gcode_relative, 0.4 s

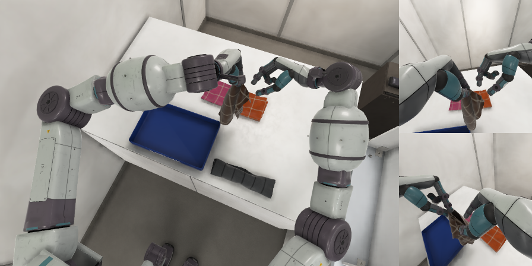R 874 -48 1163, -49 56 -67, 79 62 -6, 13, tips 21 35 154, 23 82 155, 9 54 93. L 852 21 1191, 17 -34 -93, -96 -25 -9, 0, tips 18 -47 153, 26 -61 154, 9 -56 78. Base. Camera 404 -83 1847, 30 20 -93, 45 -89 -4

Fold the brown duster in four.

T1 G91 G1 X0.0 Y0.0 Z0.0 A0.0 B0.0 C0.0 S12.6
T2 G91 G1 X0.0 Y0.0 Z0.0 A0.0 B0.0 C0.0 S0.2
